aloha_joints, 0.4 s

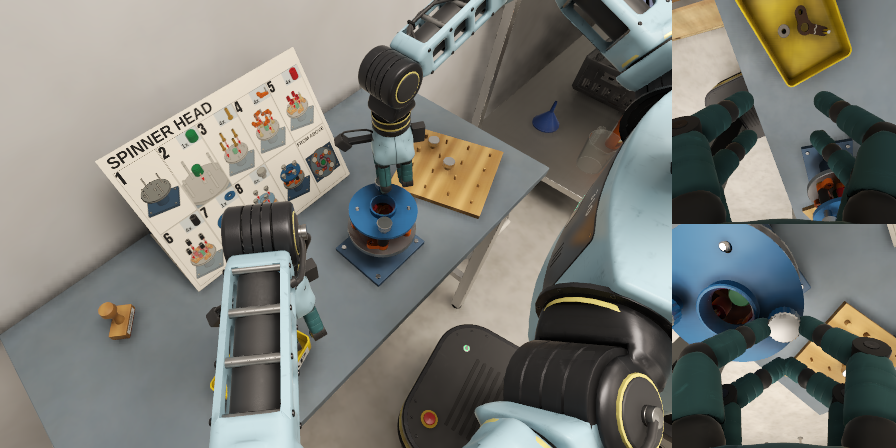R joints 116 20 -113 103 114 -77 123, 405 -39 157, -6 -5 -100, 66 -75 0, 17, tips 17 -16 129, 19 17 130, -19 5 126, -19 -4 125. L joints 128 72 -122 125 -79 87 25, 386 275 175, 0 0 -100, 91 -42 0, 46, tips 19 31 131, 19 -31 131, -19 -32 131, -19 31 131. Torso joints 663. Base. Camera 184 406 739, 36 -44 -82, -82 -57 -5
[2.236, 1.252, -2.136, 2.184, -1.372, 1.515, 0.438, 0.41, 0.019, 0.031, 0.131, 0.019, -0.031, 0.131, -0.019, -0.032, 0.131, -0.019, 0.031, 0.131, 2.024, 0.351, -1.965, 1.804, 1.989, -1.336, 2.149, 0.15, 0.017, -0.016, 0.129, 0.019, 0.017, 0.130, -0.019, 0.005, 0.126, -0.019, -0.004, 0.125, 0.663, 0.000, 0.000, 0.000]

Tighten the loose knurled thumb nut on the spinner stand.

[2.234, 1.252, -2.138, 2.186, -1.374, 1.512, 0.439, 0.41, 0.019, 0.031, 0.130, 0.019, -0.032, 0.131, -0.019, -0.032, 0.131, -0.019, 0.032, 0.131, 2.029, 0.351, -1.972, 1.806, 2.004, -1.324, 2.270, 0.00, 0.018, 0.006, 0.117, 0.019, -0.017, 0.107, -0.019, -0.019, 0.107, -0.019, 0.019, 0.106, 0.664, 0.000, 0.000, 0.000]
